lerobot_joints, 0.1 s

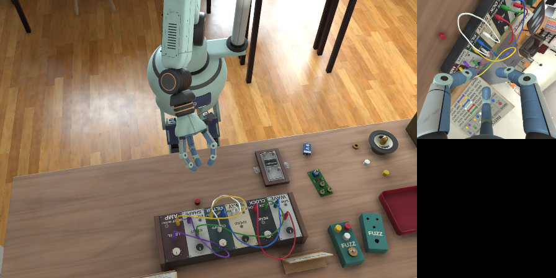R joints 15 5 132 116 24 -135, 493 -51 230, 73 15 -67, 65 14 74, 40, tips 0 -28 147, 24 14 147, -24 14 147. Torso joints 263. Base. Camera 1114 -157 1199, -58 12 -80, 19 98 1
{"j1.pos": 15.4, "j2.pos": 5.4, "j3.pos": 132.1, "j4.pos": 115.7, "j5.pos": 23.8, "j6.pos": -135.2, "grip.pos": 28, "thumb_x.pos": 0.0, "thumb_y.pos": -28.2, "thumb_z.pos": 147.0, "index_x.pos": 24.2, "index_y.pos": 14.0, "index_z.pos": 146.9, "middle_x.pos": -24.4, "middle_y.pos": 13.9, "middle_z.pos": 146.6, "t1.pos": 263.2, "forward.pos": 0.0, "left.pos": 0.0, "turn_left.pos": 0.0}

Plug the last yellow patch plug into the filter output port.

{"j1.pos": 15.2, "j2.pos": -0.3, "j3.pos": 135.3, "j4.pos": 114.1, "j5.pos": 22.9, "j6.pos": -132.1, "grip.pos": 28, "thumb_x.pos": 0.0, "thumb_y.pos": -28.3, "thumb_z.pos": 147.0, "index_x.pos": 24.3, "index_y.pos": 14.0, "index_z.pos": 146.8, "middle_x.pos": -23.9, "middle_y.pos": 13.5, "middle_z.pos": 146.6, "t1.pos": 263.1, "forward.pos": 0.0, "left.pos": 0.2, "turn_left.pos": 0.0}
